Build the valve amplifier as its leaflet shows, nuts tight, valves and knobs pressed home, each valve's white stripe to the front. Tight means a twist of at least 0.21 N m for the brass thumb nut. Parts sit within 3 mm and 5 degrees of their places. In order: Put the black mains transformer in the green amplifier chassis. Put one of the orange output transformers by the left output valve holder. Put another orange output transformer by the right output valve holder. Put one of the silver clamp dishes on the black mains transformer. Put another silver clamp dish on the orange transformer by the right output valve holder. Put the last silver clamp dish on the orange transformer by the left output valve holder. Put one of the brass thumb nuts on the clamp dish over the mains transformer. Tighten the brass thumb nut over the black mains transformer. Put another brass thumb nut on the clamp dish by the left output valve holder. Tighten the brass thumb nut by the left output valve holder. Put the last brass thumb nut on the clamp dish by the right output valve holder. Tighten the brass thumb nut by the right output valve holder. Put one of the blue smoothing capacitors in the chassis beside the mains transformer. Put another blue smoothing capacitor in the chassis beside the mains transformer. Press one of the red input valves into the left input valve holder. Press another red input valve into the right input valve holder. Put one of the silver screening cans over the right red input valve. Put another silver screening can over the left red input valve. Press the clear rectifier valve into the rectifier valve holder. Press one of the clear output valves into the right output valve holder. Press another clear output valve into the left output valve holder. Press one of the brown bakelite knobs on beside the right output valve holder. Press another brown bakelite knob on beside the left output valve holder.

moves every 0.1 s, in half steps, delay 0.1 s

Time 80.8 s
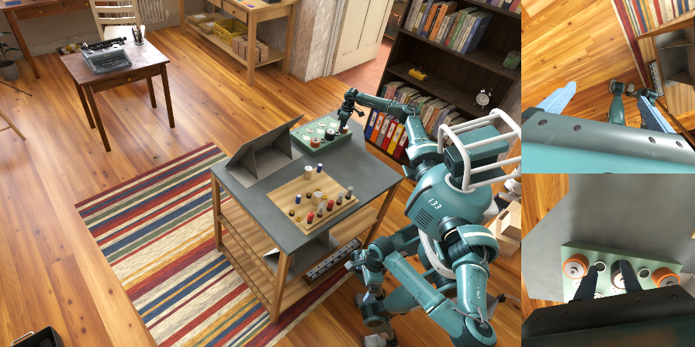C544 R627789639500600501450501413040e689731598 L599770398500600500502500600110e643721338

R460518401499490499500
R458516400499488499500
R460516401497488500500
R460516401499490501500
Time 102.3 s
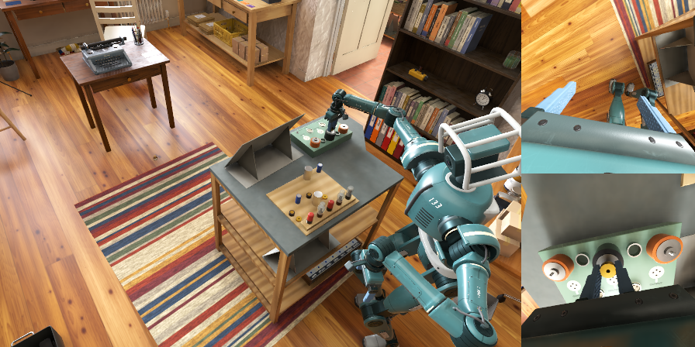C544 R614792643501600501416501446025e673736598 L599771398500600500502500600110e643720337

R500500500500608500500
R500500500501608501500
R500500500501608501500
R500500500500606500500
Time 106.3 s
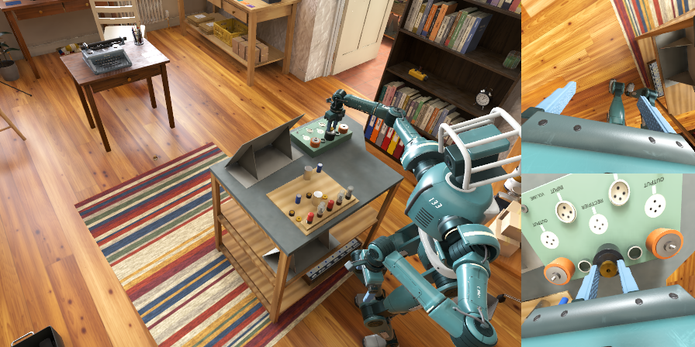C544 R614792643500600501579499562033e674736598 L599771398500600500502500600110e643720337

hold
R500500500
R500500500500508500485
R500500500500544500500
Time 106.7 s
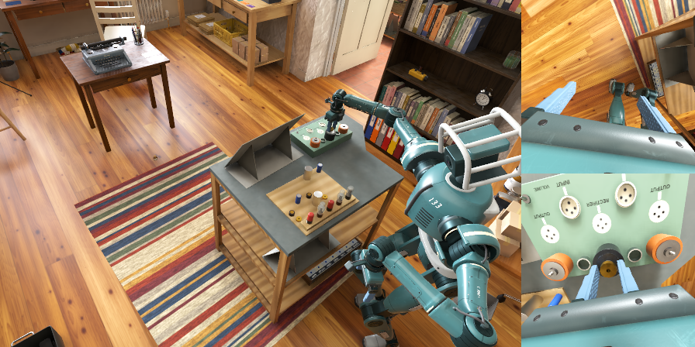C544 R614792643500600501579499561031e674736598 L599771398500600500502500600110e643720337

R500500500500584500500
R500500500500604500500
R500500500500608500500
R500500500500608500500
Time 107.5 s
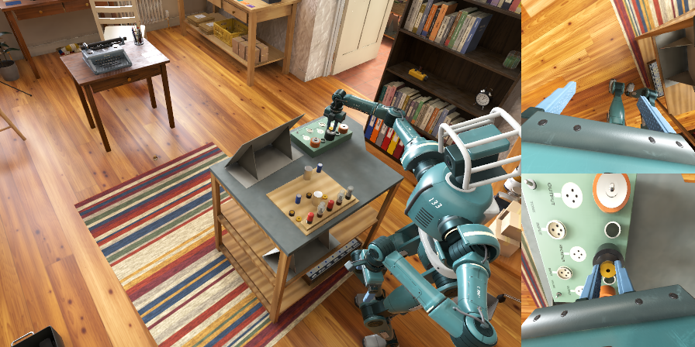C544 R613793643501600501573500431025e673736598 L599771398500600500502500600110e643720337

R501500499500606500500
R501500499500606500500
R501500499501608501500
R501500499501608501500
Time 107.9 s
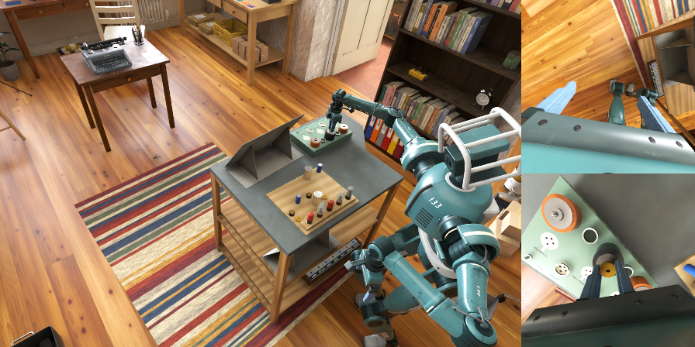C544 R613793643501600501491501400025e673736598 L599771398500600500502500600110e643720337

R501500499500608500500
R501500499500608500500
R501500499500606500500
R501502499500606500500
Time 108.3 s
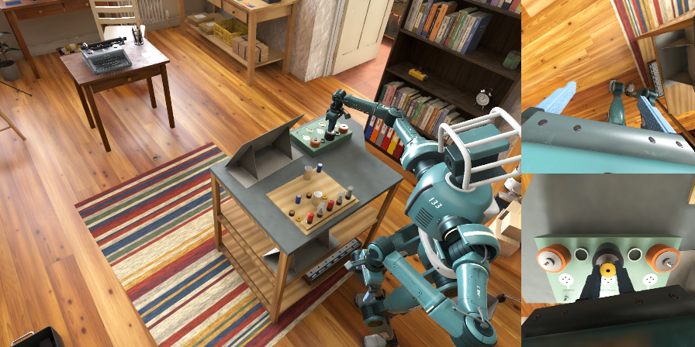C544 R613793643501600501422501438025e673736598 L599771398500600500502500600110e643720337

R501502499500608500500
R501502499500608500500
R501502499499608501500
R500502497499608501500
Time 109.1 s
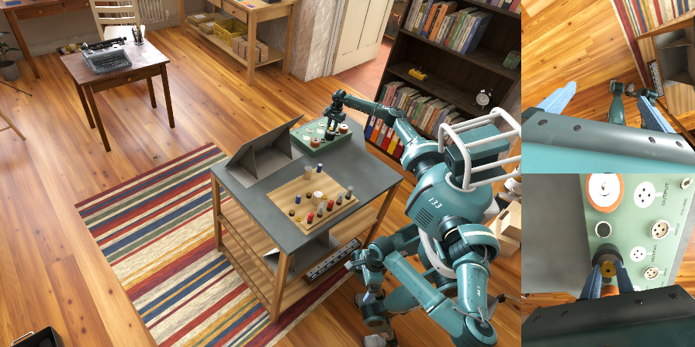C544 R614793643501600501441500581025e673737598 L599771398500600500502500600110e643720337

R500502497499608501500
R500502497500606500500
R499502499500592500510
R499502499500518500508
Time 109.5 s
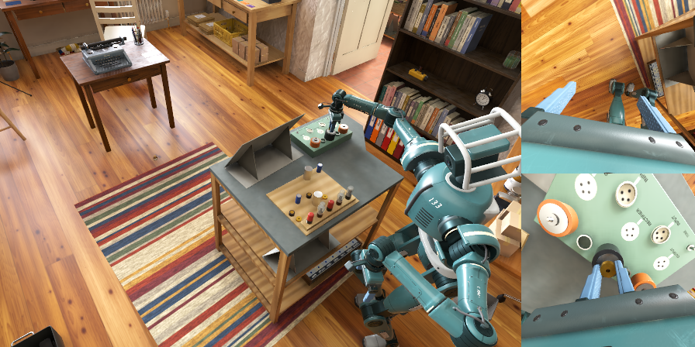C544 R613793643501600501514499599031e673737598 L599771398500600500502500600110e643720337

R500500500500438500500
R501498501500400500500
R501498501500392500500
R500500500500392500500
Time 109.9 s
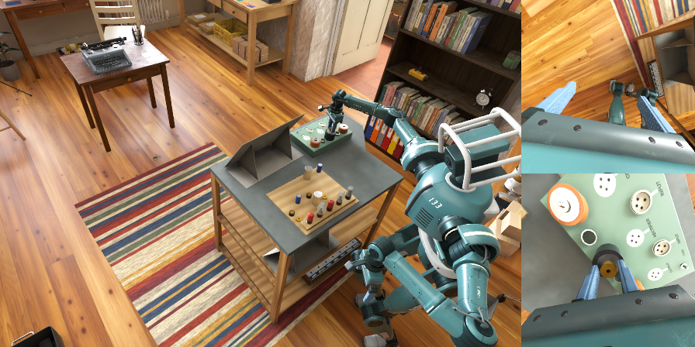C544 R614793643501600501464499593033e673737598 L599771398500600500502500600110e643720337

R499500499500392500500
R500500500500392500500
R500500500500392500500
R500500500500394500500
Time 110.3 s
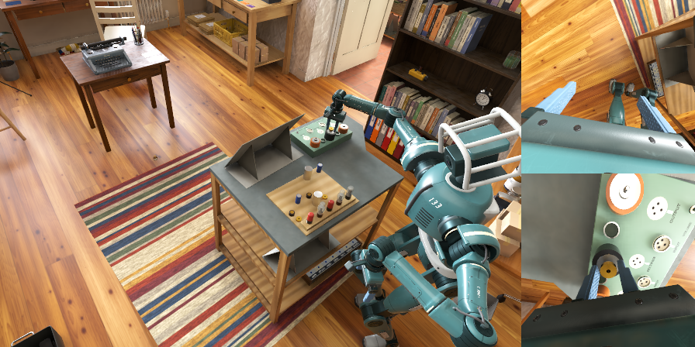C544 R614793643501600501408500538033e674736598 L599771398500600500502500600110e643720337

R500500500500394500500
R500500500500392500500
R500500500500392500500
R500500500500392500500
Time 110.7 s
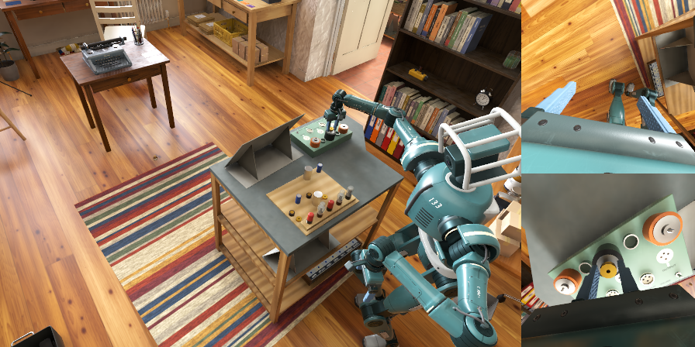C544 R614793643501600501408501460033e674736598 L599771398500600500502500600110e643720337

R500500500500392500500
R500500500500392500500
R500500500500394500500
R500500500500394500500
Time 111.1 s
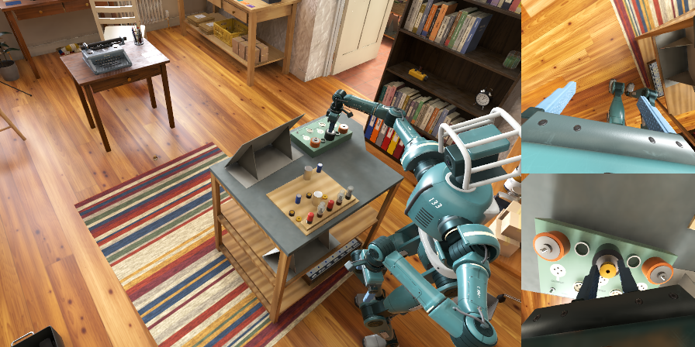C544 R614793643501600501466501406033e674736598 L599771398500600500502500600110e643720337

R500500500500392500500
R500500500500392500500
R500500500500392500500
R500500500500392500500
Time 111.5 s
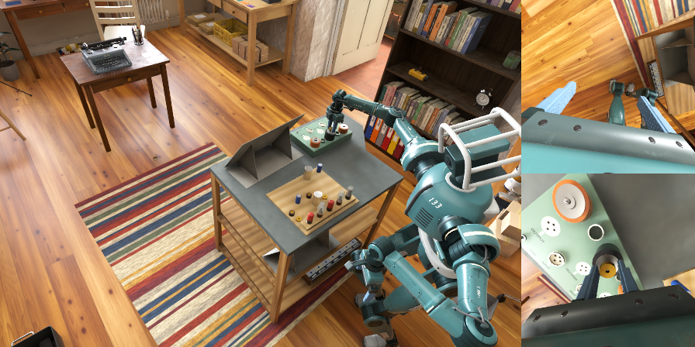C544 R614793643500600501553500415033e674736598 L599771398500600500502500600110e643720337

R500500500500392500500
R500500500500394500500
R500500500501394499500
R500500500501392499500
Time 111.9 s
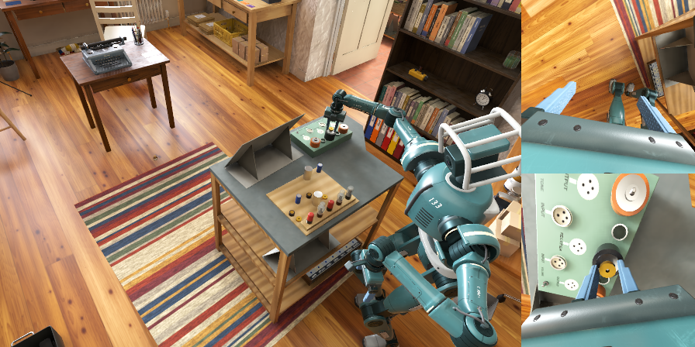C544 R614793643501600501598500480033e674736598 L599771398500600500502500600110e643720337

R500500500500392500500
R500500500499392499500
R500500500499400499500
R500502500500438500500
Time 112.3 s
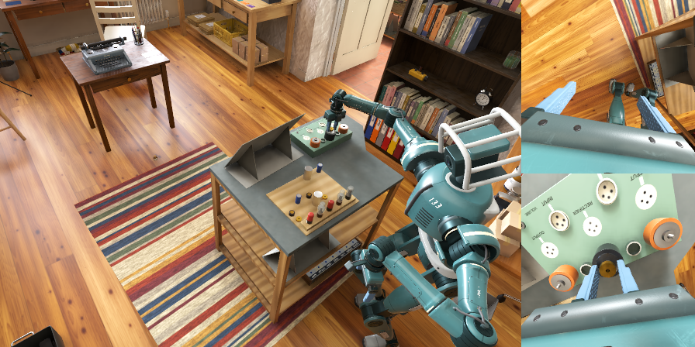C544 R614793643501600501583499556033e673737598 L599771398500600500502500600110e643720337

R500500500500478500500
hold
hold
R501500501500546500485
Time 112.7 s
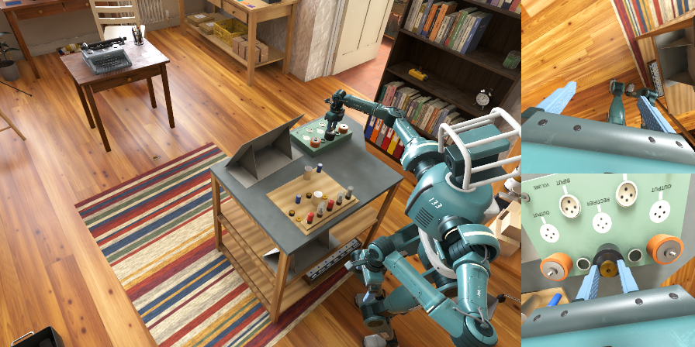C544 R613793643501600501577499564033e673737598 L599771398500600500502500600110e643720337

R501500501500590500500
R500500500501606501500
R500500500501608501500
R500500500500608500500
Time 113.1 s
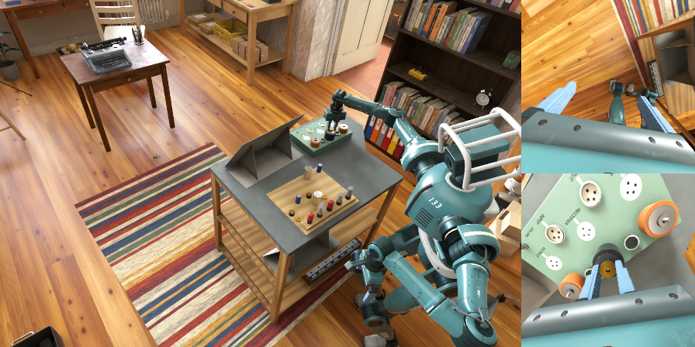C544 R614793643501600501600499506027e674736598 L599771398500600500502500600110e643720337

R500500500500606500500
R500500500500606500500
R500500500500608500500
R500500500500608500500
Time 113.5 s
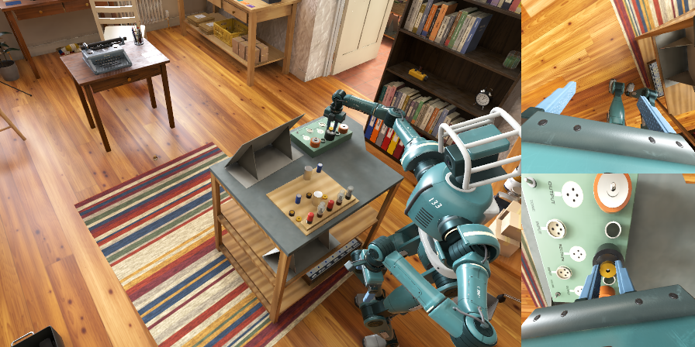C544 R613793643501600501566500425026e673737598 L599771398500600500502500600110e643720337

R503500500500608500500
R503500500501608501500
R501500499500606500500
R501500499500606500500
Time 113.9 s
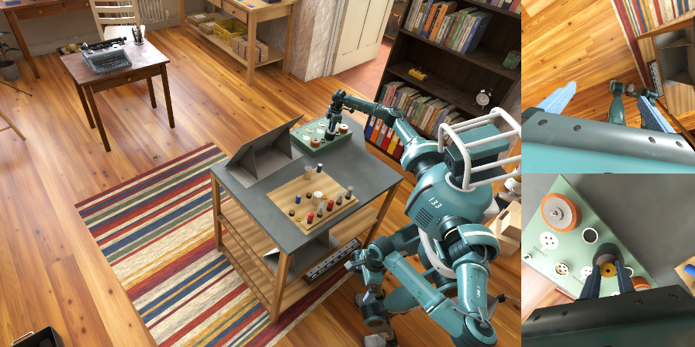C544 R613793643501600501492501400026e673737598 L599771398500600500502500600110e643720337

R501500499500608500500
R501500499500608500500
R501500499500606500500
R501500499500606500500
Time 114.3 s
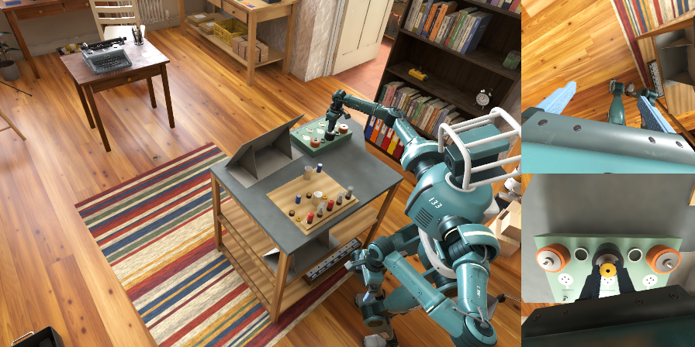C544 R613793643501600501429501430026e673737598 L599771398500600500502500600110e643720337

R501500499500604500500
R501500499500586500500
R500500497499566501500
R500500497499556501500
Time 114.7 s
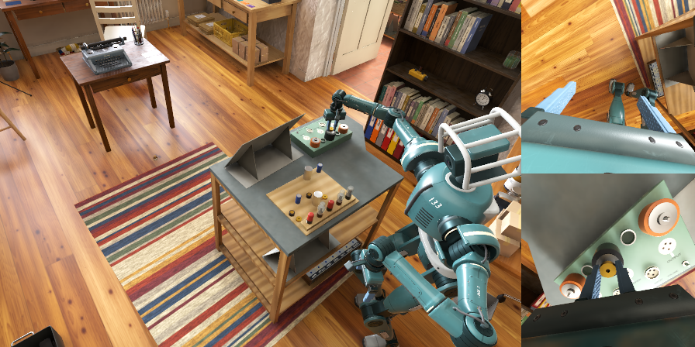C544 R613793643501600501400501496026e673737598 L599771398500600500502500600110e643720337

R500500497500554500500
R500500497500554500500
R500500497500552500500
R500500497499540501500
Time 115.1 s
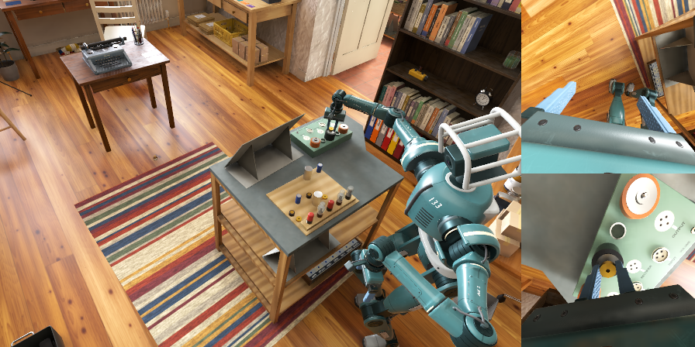C544 R614793643501600501405500531026e673737598 L599771398500600500502500600110e643720337

R500500500500494500500
hold
hold
hold
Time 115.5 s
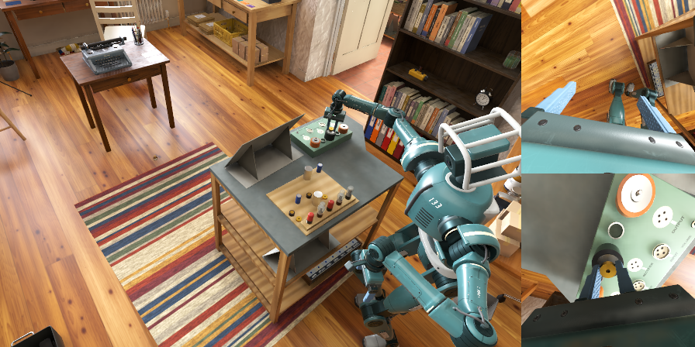C544 R614793643501600501406500533027e673737598 L599771398500600500502500600110e643720337

hold
R500500500500512500500
R500500500500526500500
R500500500500534500500
R500500500500534500500
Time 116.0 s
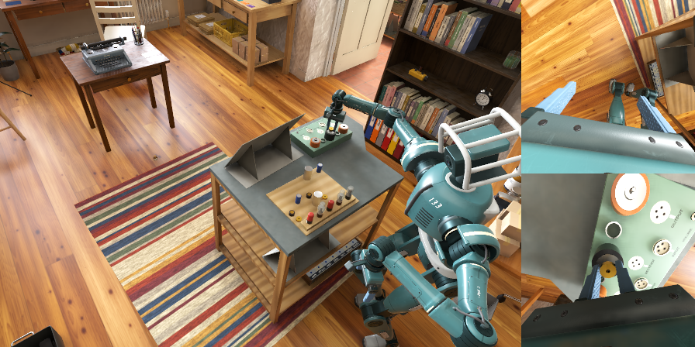C544 R614793643501600501410500543027e673737598 L599771398500600500502500600110e643720337

R500500500500522500500
hold
hold
R500500500500512500500
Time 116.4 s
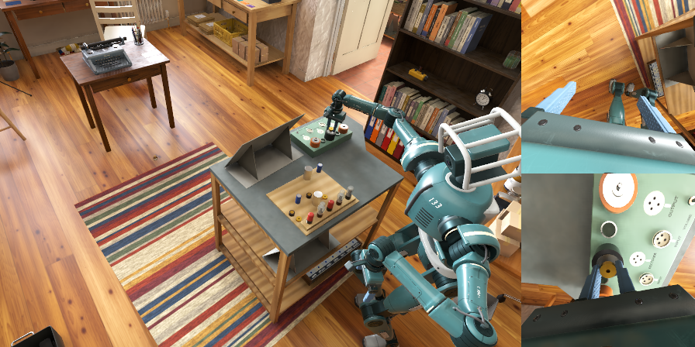C544 R614793643501600501416500554027e673737598 L599771398500600500502500600110e643720337

R500500500500524500500
R500500500500528500500
R500500500500524500500
R500500500500514500500
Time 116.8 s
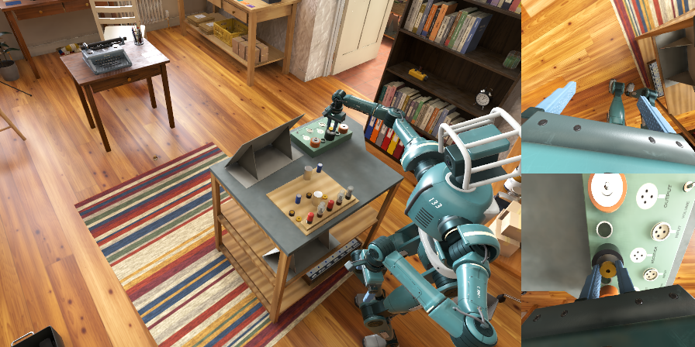C544 R614793643501600501426500567026e673737598 L599771398500600500502500600110e643720337

hold
hold
R500500500500512500500
R500500500501524501500
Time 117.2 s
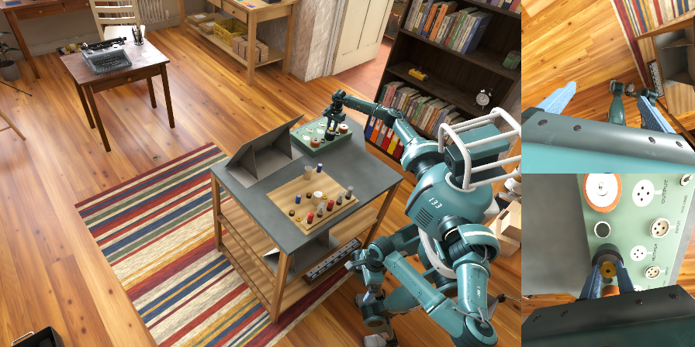C544 R614793643501600501431500572026e673737598 L599771398500600500502500600110e643720337

R500500500501528501500
R500500500500526500500
R500500500500528500500
R501500501500528500500
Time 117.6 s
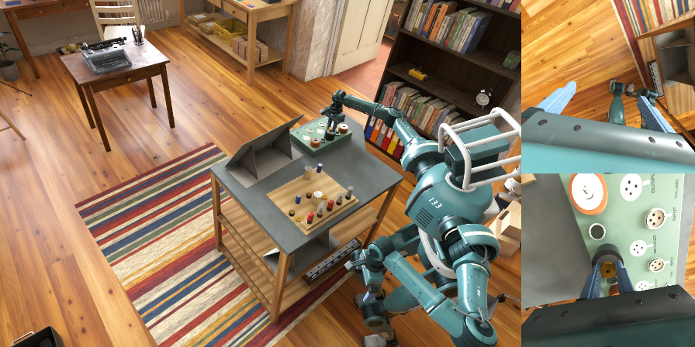C544 R613793643501600502446499584025e673737598 L599771398500600500502500600110e643720337

R501500501500520500504
hold
hold
hold
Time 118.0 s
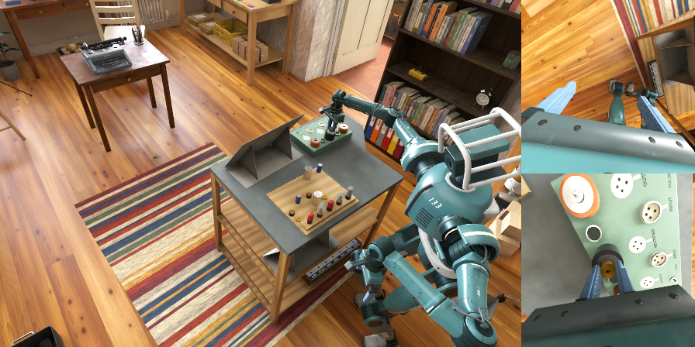C544 R613793643501600502453499588025e673737598 L599771398500600500502500600110e643720337

hold
R500500500500502500510
hold
hold
hold
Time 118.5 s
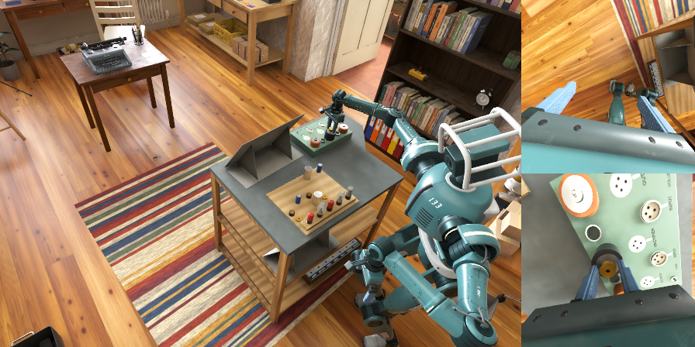C544 R614793643501600502454499589035e673737598 L599771398500600500502500600110e643720337

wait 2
R500466497500498500500
R498436490500492500505
R492440458501472501500
R486468420500450500500
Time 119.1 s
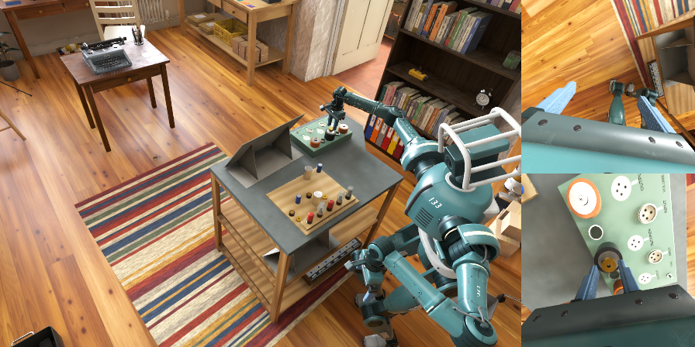C544 R613786642501600502452499587037e674735598 L599771398500600500502500600110e643720337

R485492400499438499500
R483508393497432500500
R482516389497430500500
R483518388499430501500
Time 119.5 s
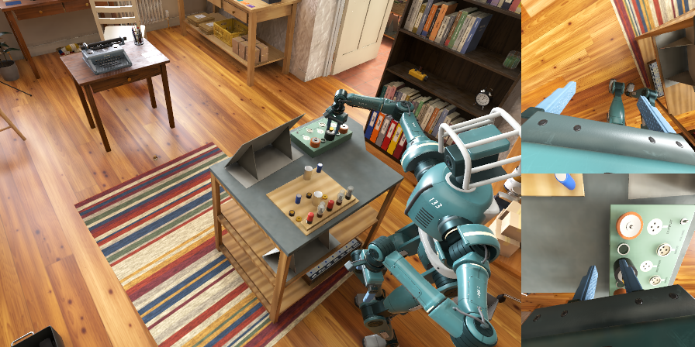C544 R610783623500600502419499559040e681726598 L599771398500600500502500600110e643720337

R483518390499430501500
R483516390499432499500
R482516389499432499500
R482516392497432500500
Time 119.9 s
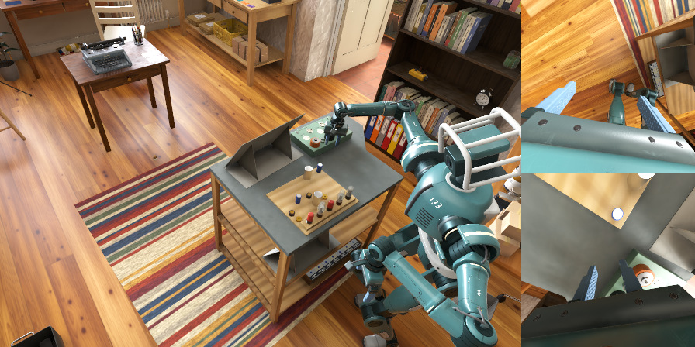C544 R605786599500600502401500511040e680726598 L599771398500600500502500600110e643720337

R483516393497430500500
R482516392499432501500
R482516392500432500500
R483514393500432500500e440570480
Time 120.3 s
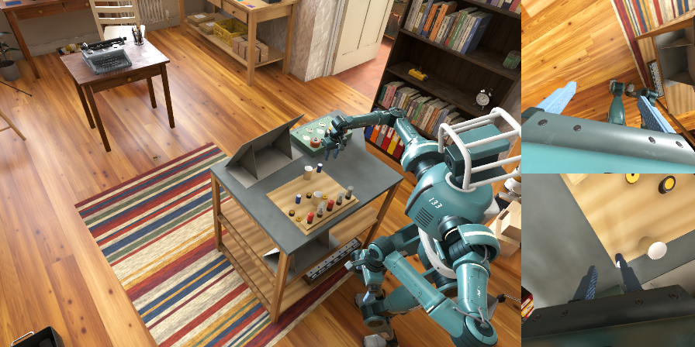C544 R600790572499600500411499454040e670743597 L599771398500600500502500600110e643720337

R483514393499432499500e435564473
R482516395499432499500
R484516396500434500500
R485516406500440500500e436532464
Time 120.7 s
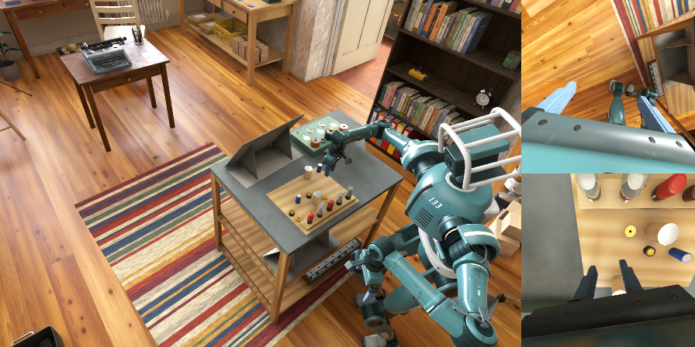C544 R596793549500600500446500416040e654756590 L599770398500600500502500600110e643720337

R490520434500460500500e458512478
R494524465499480501500
R498518487497492500500
hold
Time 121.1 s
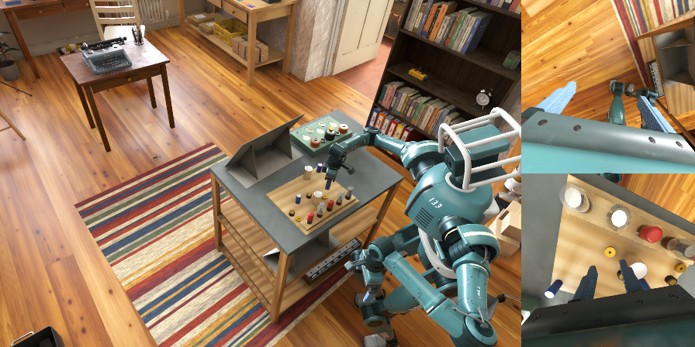C544 R594797537500600501469500405040e648758586 L599771398500600500502500600110e643720337

hold
hold
hold
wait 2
R500528500
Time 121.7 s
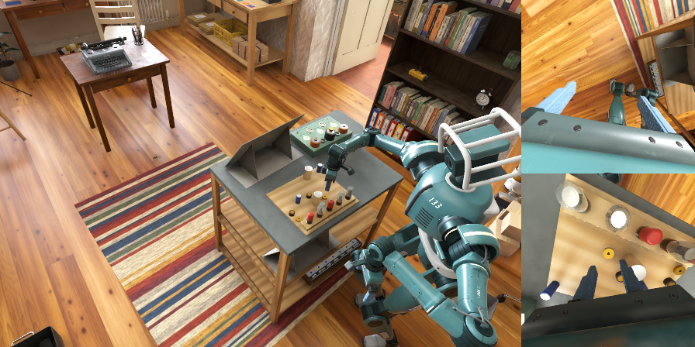C544 R594798537500600499470499405040e648758586 L599771398500600500502500600110e643720337

R500556500
R500572497503500500500
R500574497
R500560497
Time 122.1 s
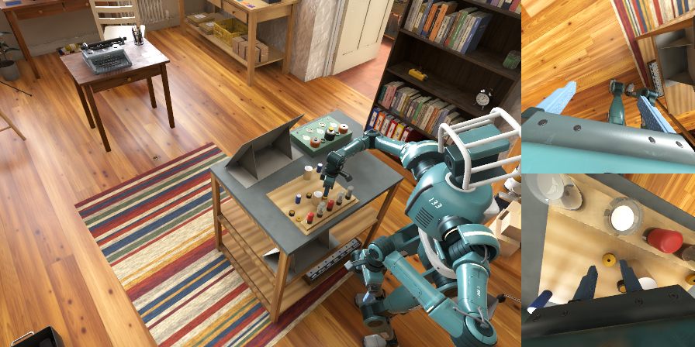C544 R594810537500600501470501405040e650761586 L599771398500600500502500600110e643720337

R500540500
R500518500
R500506500
hold
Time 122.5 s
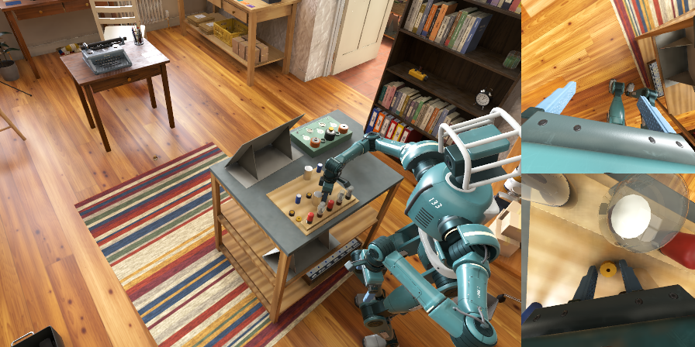C544 R594818537500600501470501405040e651764585 L599771398500600500502500600110e643720337

R500500500500500500481
hold
hold
hold
hold
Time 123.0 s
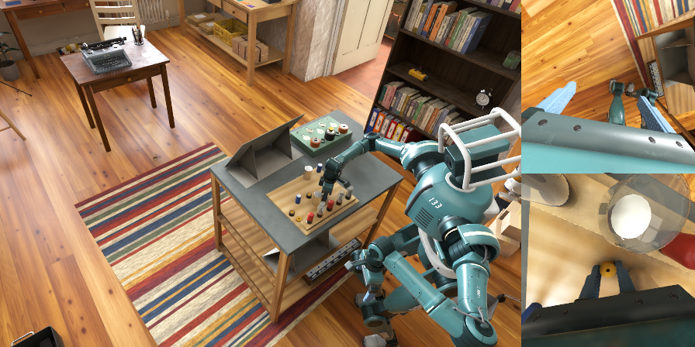C544 R594818537500600501470501405027e651764585 L599771398500600500502500600110e643720337

hold
R501468501
R502440507500498500500
R509432532500486500500
R520440558500474500500
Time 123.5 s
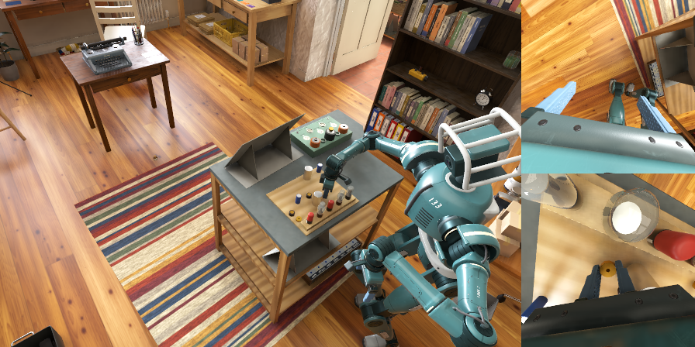C544 R594811537500600501471501404027e651762586 L599771398500600500502500600110e643720337

R527458581500466500500
R530478592500462500500
R532486596500460500500
R530486598500458500500
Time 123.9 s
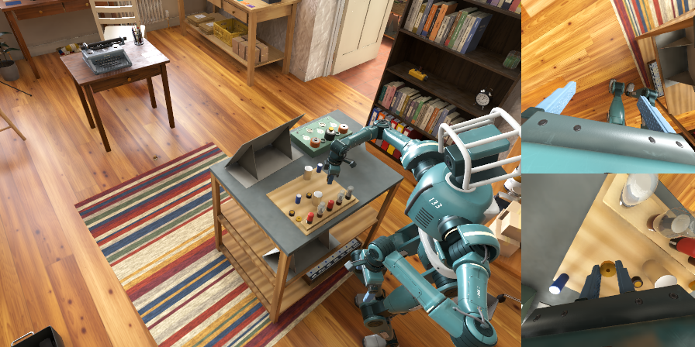C544 R600802556500600501498501400027e667745596 L599771398500600500502500600110e643720337

R530484598500458500500
R532486596500458500500
R532486596500458500500
R530486598500460500500
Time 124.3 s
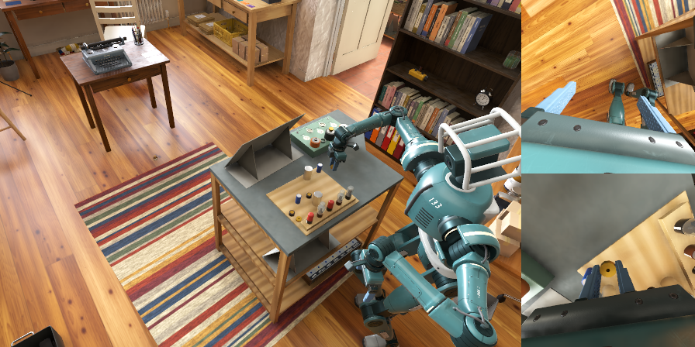C544 R608798577500600500529500404027e680728598 L599771398500600501502499600110e643720337

R530486598500460500500
R530486598501458501500
R530486598501458501500
R532484596500458500500
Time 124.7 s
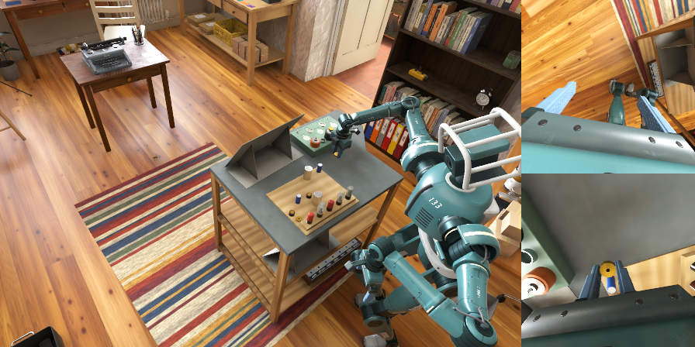C544 R615795598499600500556501417027e688717596 L599771398500600500502500600110e643720337

R532484596500458500500
R530486598501458501500
R530486598503458500500
R530486598501458499500
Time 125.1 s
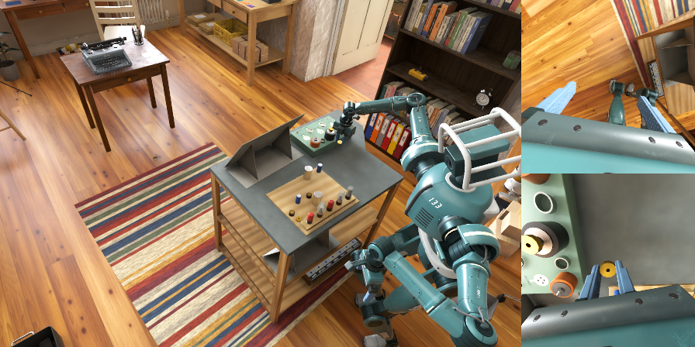C544 R623792619499600500579501439027e691714595 L599771398500600501502499600110e643720337

R532488596500458500500
R532488596500458500500
R530486598503458500500
R529486596503458500500
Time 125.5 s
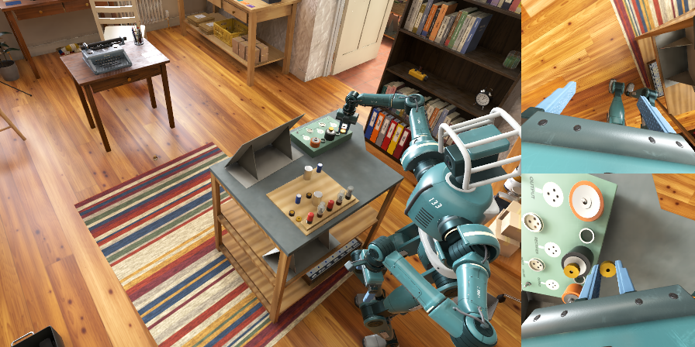C544 R629790638499600499593500462027e689717596 L599771398500600501502499600110e643720337

R529488593503460500500
R525496582501464499500
R518514551501476499500
R510528522501488499500
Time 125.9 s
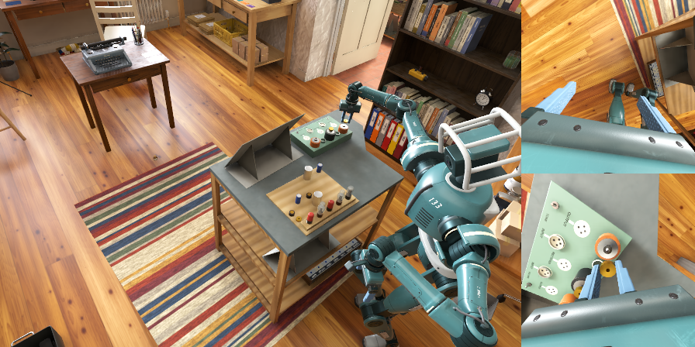C544 R636788659499600499600501493027e680729598 L599771398500600500502500600110e643720337

R503518508
hold
hold
hold
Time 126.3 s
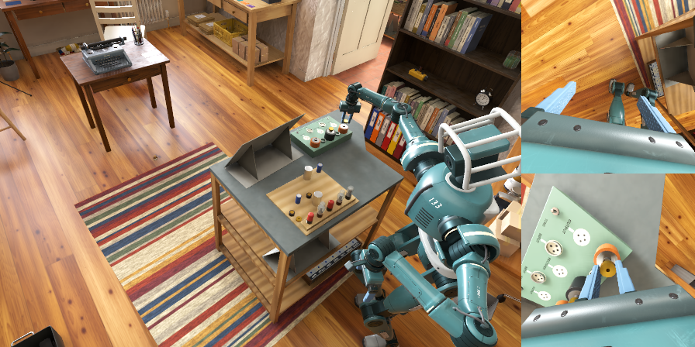C544 R637791660500600500600500496027e679730598 L599771398500600500502500600110e643720337

hold
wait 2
R497508500
R497516500
R499520499
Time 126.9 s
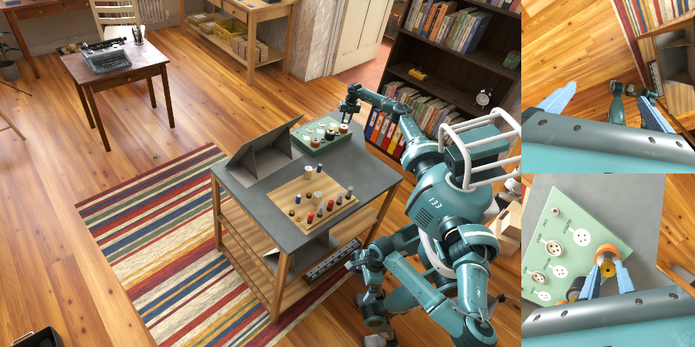C544 R637792660500600500600500496027e678731598 L599771398500600500502500600110e643720337

R500516500
R500508500
hold
hold
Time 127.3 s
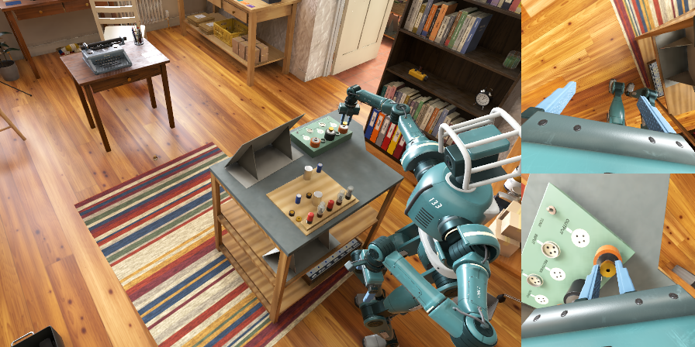C544 R637794660500600500600500496027e678731598 L599771398500600500502500600110e643720337

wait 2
R500502500500546500492
R500502500499590499500
R500502500499606499500
R500502500500608500500
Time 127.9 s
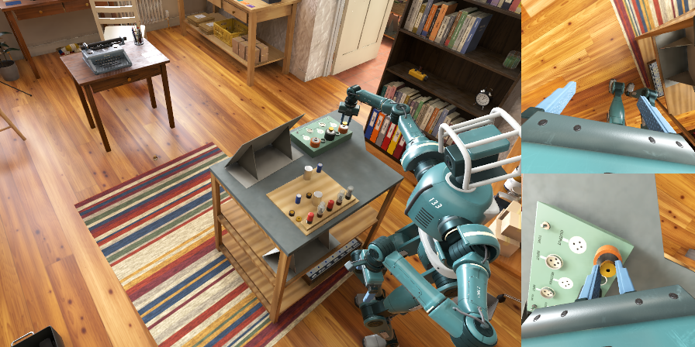C544 R637794660500600500589500455026e678732598 L599771398500600500502500600110e643720337

R500502500500608500500
R500502500499608499500
R500502500499608499500
R500502500500608500500
